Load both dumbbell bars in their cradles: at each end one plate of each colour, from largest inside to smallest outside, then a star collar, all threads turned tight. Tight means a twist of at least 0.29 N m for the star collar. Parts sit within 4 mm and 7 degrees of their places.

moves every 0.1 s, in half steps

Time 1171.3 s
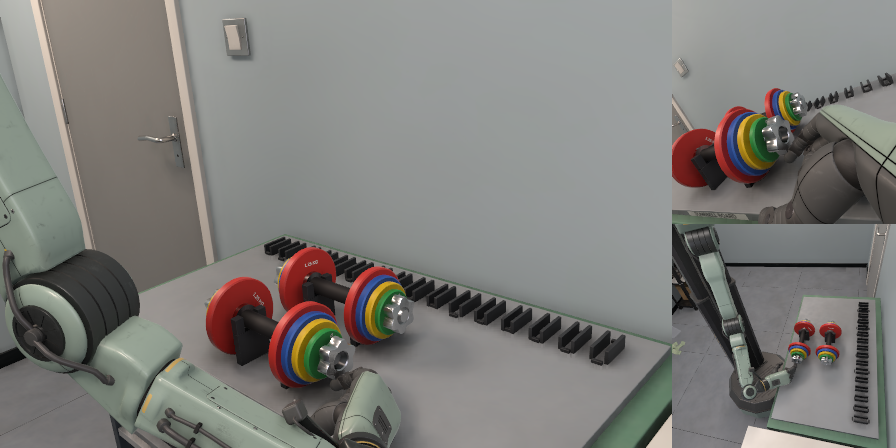C519 R483625435440540569569482570039t520515649i518595650m508552589r486548579e427568398

R479434487
R502436510503498499500i501500500
R525450530i501502500
R537470541i501505500
R542494541i500506500
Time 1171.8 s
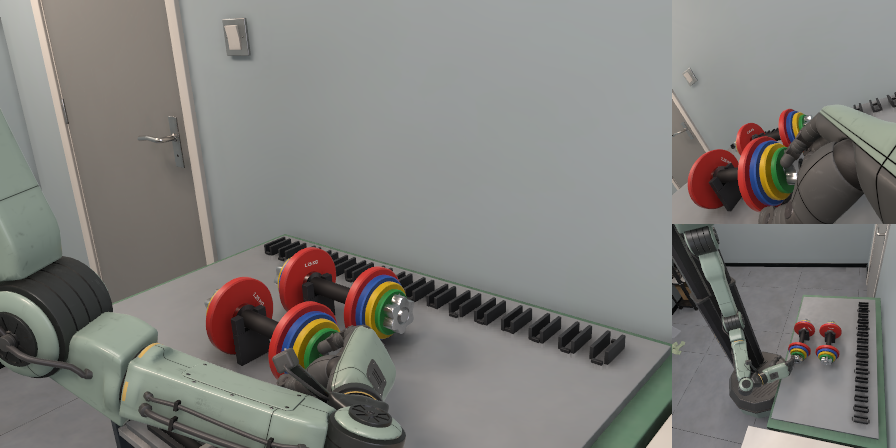C519 R484610439440540569568480571035t519516649i521587649m508552589r486548579e422570401

R540520540i498511501
R530546533i497514501
R516558522i497506500
R499560502i497501500
R481554484i498498500
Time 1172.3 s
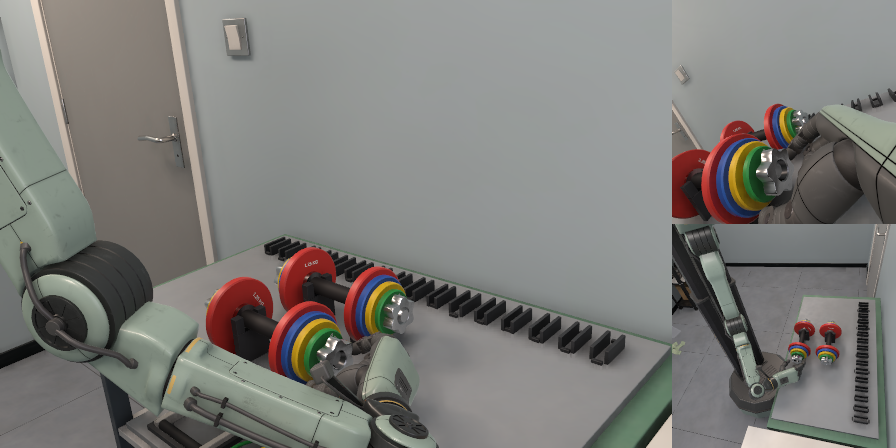C519 R490621445440539570568479570043t520516649i519603650m508552589r486548579e433566400

R467538468i499496500
R460518460i500496500
R455492457i502491501
R457460461i502489501
R471436478i502493500
